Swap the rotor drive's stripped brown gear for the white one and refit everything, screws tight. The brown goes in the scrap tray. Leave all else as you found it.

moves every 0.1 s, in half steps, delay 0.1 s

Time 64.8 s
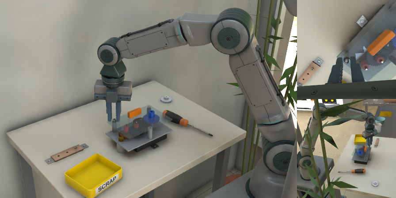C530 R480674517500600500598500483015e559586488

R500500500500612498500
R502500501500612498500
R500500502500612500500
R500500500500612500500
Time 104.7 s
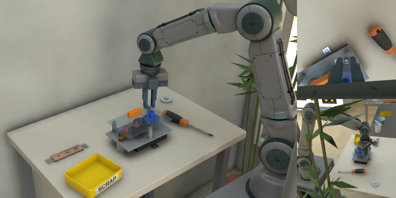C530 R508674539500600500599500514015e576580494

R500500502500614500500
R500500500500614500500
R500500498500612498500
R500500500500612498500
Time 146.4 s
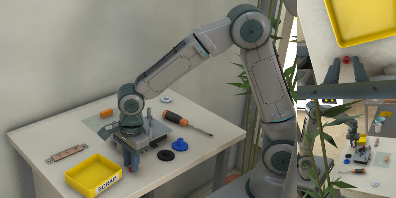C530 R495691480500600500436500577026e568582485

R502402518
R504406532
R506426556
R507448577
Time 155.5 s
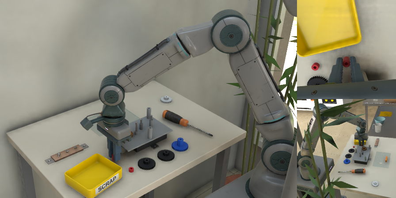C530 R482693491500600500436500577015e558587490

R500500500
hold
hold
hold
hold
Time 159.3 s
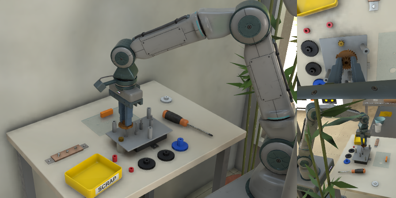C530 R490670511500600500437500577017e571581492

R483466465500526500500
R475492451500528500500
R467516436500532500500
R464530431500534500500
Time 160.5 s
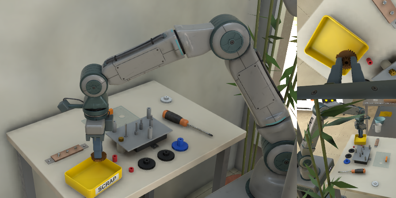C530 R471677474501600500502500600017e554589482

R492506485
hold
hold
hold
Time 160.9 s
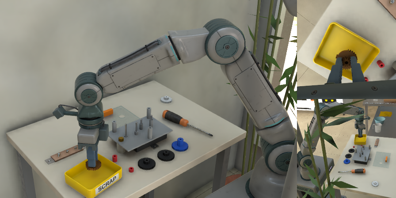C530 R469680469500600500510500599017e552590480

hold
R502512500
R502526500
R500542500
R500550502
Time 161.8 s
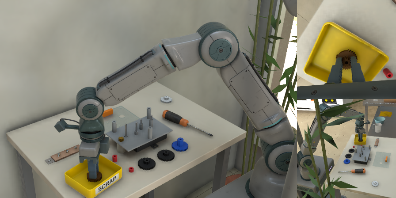C530 R469691469500600500510500599017e548593480

hold
hold
hold
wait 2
R500484500
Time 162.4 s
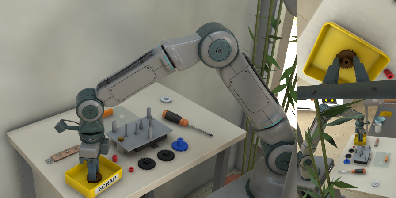C530 R469691469500600500510500599028e548593480

R500466500500502500503
R503448503500508500500
R504438509500516500500
R513434526500526500500
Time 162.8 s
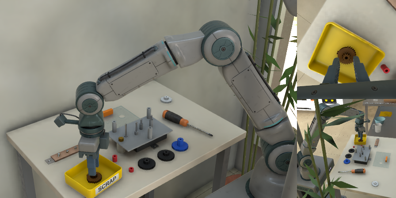C530 R469685470500600500513500599028e550591480

R521440542500534500500
R529454557500538500500
R533468566500538498500
R535480572500538498500
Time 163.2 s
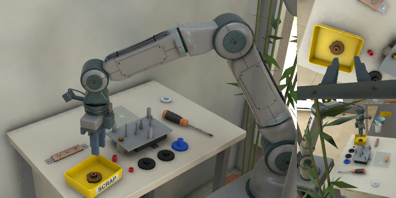C530 R473672478499600500535500594031e558586481

R535486574500536500500
R535492574500536500500
R537496573500538500500
R535498574500538500500
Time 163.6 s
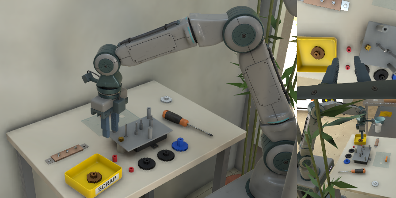C530 R480669493500600500559500581031e565583484

R535498574500538500500
R535500574500536500500
R535500574500536500500
R535500574500538500500
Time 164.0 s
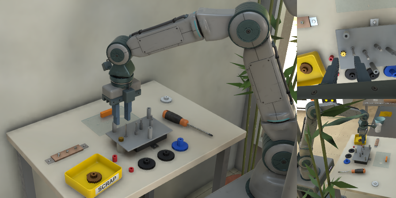C530 R488669509500600500579500561031e569581487

R535500574500538500500
R537500573500536500500
R537500573500536500500
R535500574500538498500
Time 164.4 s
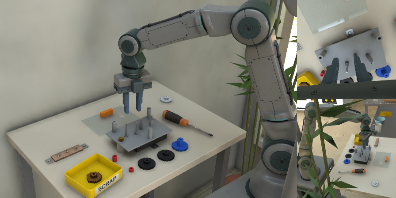C530 R496669525500600500593501537031e572581490

R535500574500538498500
R535500574502538500500e497502511
R535498574502536500500
R535498574500536500500
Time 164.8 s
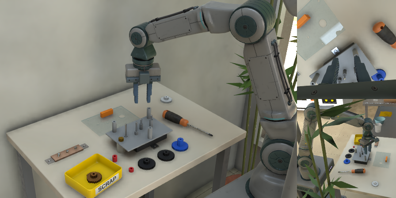C530 R503669541500600500600500509031e572581493

R535500576500538500500
R535500574500538500500
R535502572500536500500
R535506576500536500500
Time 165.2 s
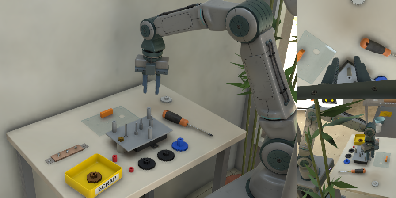C530 R511669557500600500598500482031e571582498

R535510574500538500500
R535514572502538500500
R532522570502538500500
R531536564500538500500
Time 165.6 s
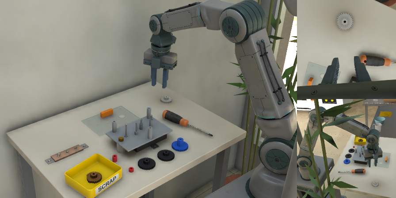C530 R519671573500600500590500455031e568585504

R527548559500536500500
R521558544500536500500
R514562530502534500500
R508552515502526500500
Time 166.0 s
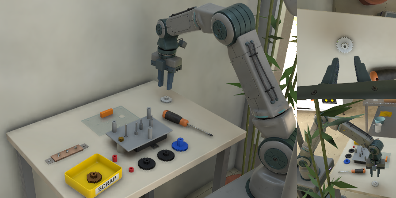C530 R525680585500600500574500433031e564590512

R503534505500516500500
R500516502
R500506500500502500500
hold
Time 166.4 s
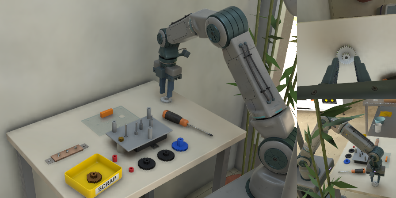C530 R526689587500600500564500423031e561593515

hold
R502506501
R503514503
R503518503
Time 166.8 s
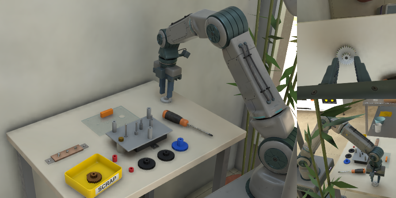C530 R526689587500600500564500423031e561593515

R502516501
R502510500
hold
hold
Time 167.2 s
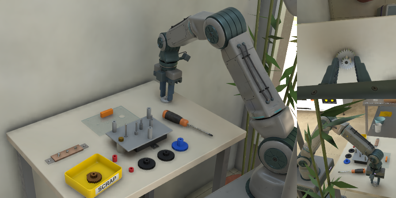C530 R526693588500600500564500423031e560594516

R498498500500500500470
hold
R500500500
hold
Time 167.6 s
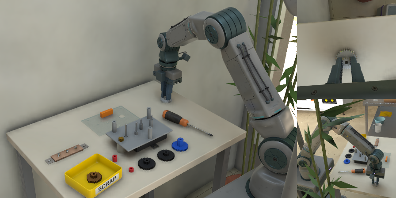C530 R526692588500600500564500423016e560594516

R502498500
R500482500
R500462498
R495434487
R489416474
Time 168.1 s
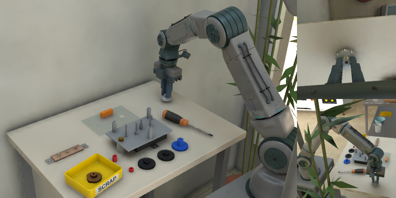C530 R526689587500600500564500423016e561593515

R478414452
R468430432
R460454413
R457472404
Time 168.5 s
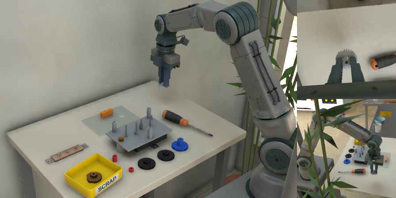C530 R521672578500600500564500423016e566587506

R454484400
R452490401
R452492401
R452492399
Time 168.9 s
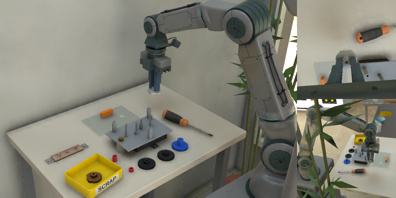C530 R512667557500600500564500423016e570582495

R454490398
R454492398
R452490401
R453494403
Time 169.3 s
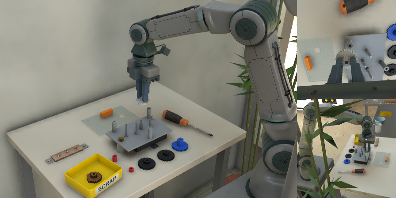C530 R501665535500600500564500423016e572580488

R456502406
R460512413
R471520441
R484524469
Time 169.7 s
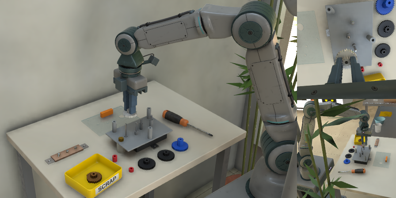C530 R492666515500600500564500423016e571581483

R495516489
hold
hold
hold
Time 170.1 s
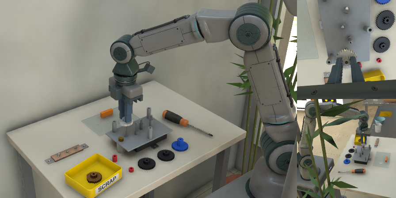C530 R490669511500600500564500423016e569581482

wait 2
R500500502500494500500
R500500502500488500500
R500500502500486500500
R500502502500488500500
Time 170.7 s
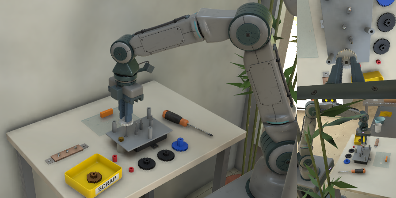C530 R490669511500600500568500427016e569581482

R500504500500492500500
R502504500
R502506500
R500506500e494502493
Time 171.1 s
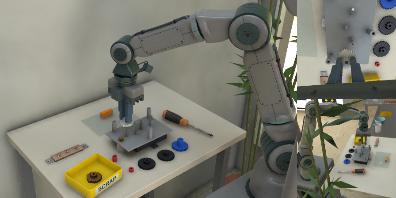C530 R490670511500600500572500430016e569581482

R500508500
R500510500
R500510502
R500510502
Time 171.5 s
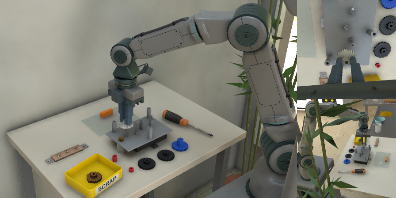C530 R490672511500600500572500430016e568582481

R500512500
R500512500
R500512500
R500510502
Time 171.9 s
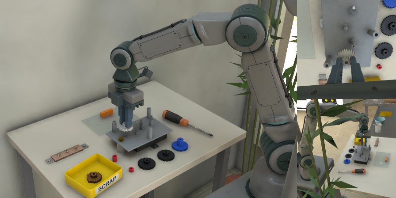C530 R490674511500600500572500430016e567582481

R500510502
R500510502
R500512500
R500512500
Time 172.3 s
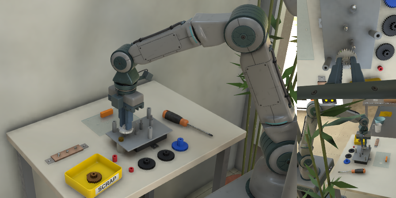C530 R490677511500600500572500430016e566582481

R500510500
R500510500
R500512502
R500512502
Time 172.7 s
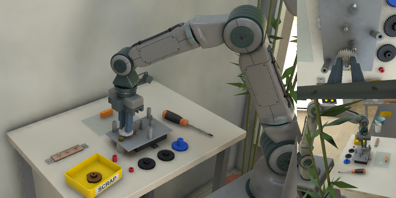C530 R490679511500600500572500430016e565583482

R500510502
R500508502
R500506500
R500504500
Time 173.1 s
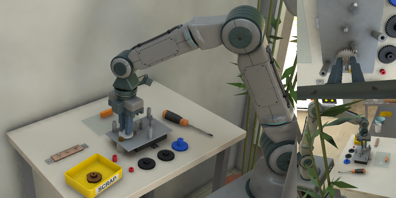C530 R490681511500600500572500430016e564583482

hold
hold
R500500502500500500510
hold
hold
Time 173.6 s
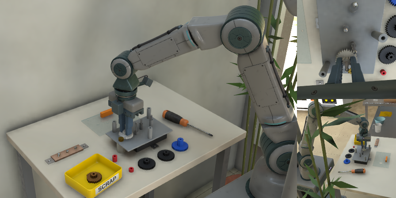C530 R490681511500600500572500430023e564583482

hold
R500498498
R500484498
R500464500500500500503
R500444500
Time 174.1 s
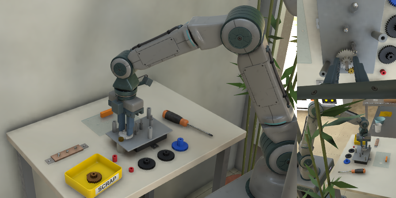C530 R490680511500600500572500430026e565583482

R499434494500502500500
R492442475500504500500
R482462453500508498500
R472486429500510498500
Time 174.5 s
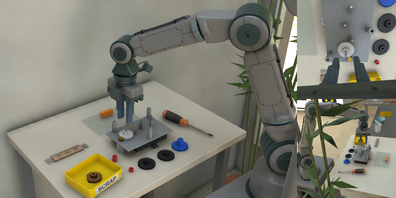C530 R489668509500600500570500429029e569581481

R467504420500510500500
R476522436500508500500
R484536461500506500500
R494544483500504500500
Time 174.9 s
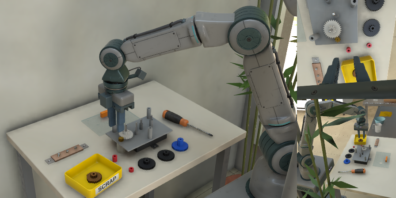C530 R483668494500600500565500424029e566582477

R499550494
R500564500
R500574502
R500560502
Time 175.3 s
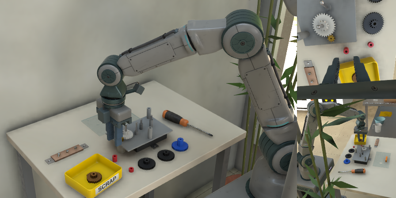C530 R482679491500600500564500423029e562584476

R500536500
R500516500
hold
hold
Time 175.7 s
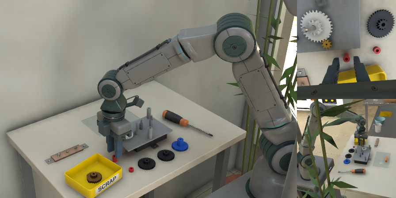C530 R482688492500600500564500423029e558586476

hold
R500508500
R500520500
R500524502
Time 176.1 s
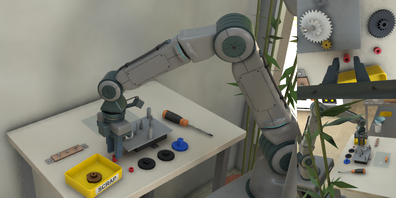C530 R482690492500600500564500423029e558586476

R502522501
R502512500
R500504500
hold
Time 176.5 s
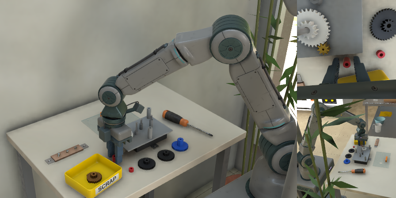C530 R482693492500600500564500423029e556587476

R500500500500500500472
hold
hold
hold
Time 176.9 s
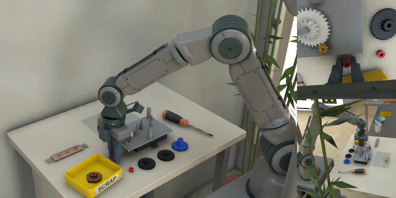C530 R482694492500600500564500423015e556587476

R500490500
R500474500
R500446500
R500416502
R503398503
